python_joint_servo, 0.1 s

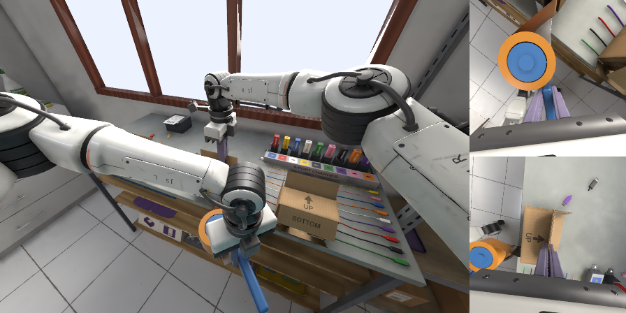R joints 106 -3 -118 43 -58 83 -21, 589 -22 121, 1 0 -100, 88 -47 1, 2. L joints 102 4 -104 110 -83 74 119, 309 -42 42, 0 0 -100, 27 -96 0, 22. Torso joints 318. Base. Head -7 38. Camera 155 -10 480, 79 -9 -61, -12 -99 0
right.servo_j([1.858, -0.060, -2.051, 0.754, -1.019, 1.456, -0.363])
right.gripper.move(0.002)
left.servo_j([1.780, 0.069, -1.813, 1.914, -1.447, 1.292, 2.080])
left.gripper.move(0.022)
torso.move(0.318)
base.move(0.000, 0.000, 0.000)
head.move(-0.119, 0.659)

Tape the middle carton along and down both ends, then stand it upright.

right.servo_j([1.852, -0.060, -2.050, 0.760, -1.014, 1.454, -0.361])
right.gripper.move(0.000)
left.servo_j([1.783, -0.025, -1.798, 1.861, -1.441, 1.287, 2.192])
left.gripper.move(0.000)
